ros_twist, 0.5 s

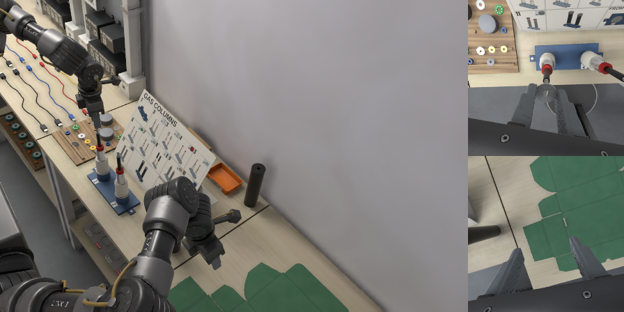R 485 -371 331, 26 0 -97, 0 -100 0, 64. L 459 244 293, 3 3 -100, -17 -98 -3, 27. Camera 117 -787 1255, 48 51 -72, 80 -58 13

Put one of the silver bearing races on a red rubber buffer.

right_twist: {linear: {x: 0.000, y: 0.000, z: 0.000}, angular: {x: 0.00, y: 0.00, z: 0.00}}
right_gripper: {position: 0.064}
left_twist: {linear: {x: 0.000, y: 0.000, z: -0.072}, angular: {x: 0.00, y: 0.00, z: 0.00}}
left_gripper: {position: 0.000}
